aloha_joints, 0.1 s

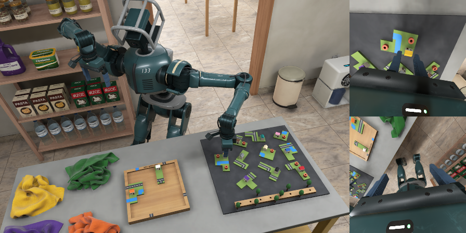R joints 149 17 -107 86 -35 98 -116, 350 -42 405, 0 0 -100, 0 -100 0, 110. L joints 102 120 -102 116 -96 91 -66, 215 543 62, 0 0 -100, -89 -45 0, 32. Torso joints 364. Base. Camera 1008 798 1090, -60 -40 -69, -49 87 -8
[1.774, 2.090, -1.779, 2.031, -1.677, 1.589, -1.153, 0.29, 2.592, 0.301, -1.862, 1.504, -0.617, 1.717, -2.016, 1.00, 0.364, 0.000, 0.000, 0.000]

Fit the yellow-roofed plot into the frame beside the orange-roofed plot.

[1.768, 2.095, -1.792, 2.034, -1.684, 1.571, -1.154, 0.29, 2.593, 0.301, -1.862, 1.504, -0.617, 1.717, -2.016, 1.00, 0.364, 0.000, 0.000, 0.000]
